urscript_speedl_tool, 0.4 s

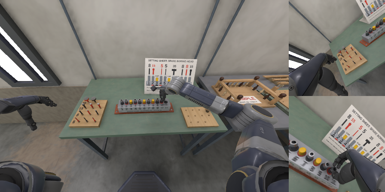R 128 500 465, 0 100 0, -5 0 100, 15, tips 14 29 124, 24 59 125, 6 59 123, -10 43 56, -22 42 51. L -438 361 234, 0 100 0, 0 0 -100, 96, tips 15 12 123, 21 -106 124, 4 -106 125, -13 -107 122, -28 -104 102. Base. Head 0 46. Camera 615, 0 72 70, 100 0 0

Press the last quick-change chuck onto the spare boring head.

speedl(in_tool([-0.148, -0.030, -0.061, 0.00, 0.00, 0.00]), a=5) # right
rq_move(162) # right
set_thumb([0.002, -0.017, 0.000]) # right
set_index([0.000, 0.027, 0.000]) # right
set_middle([0.000, 0.026, 0.005]) # right
set_ring([0.000, -0.007, 0.018]) # right
set_little([0.000, -0.004, 0.011]) # right
speedl(in_tool([0.000, 0.001, 0.000, 0.00, 0.00, 0.00]), a=5) # left
rq_move(0) # left
set_thumb([0.000, 0.000, 0.000]) # left
set_index([0.000, 0.000, 0.000]) # left
set_middle([0.000, 0.000, 0.000]) # left
set_ring([0.000, 0.000, 0.000]) # left
set_little([0.000, 0.000, 0.000]) # left
set_base([0.000, 0.000, 0.000])
set_head([0.00, 0.00])
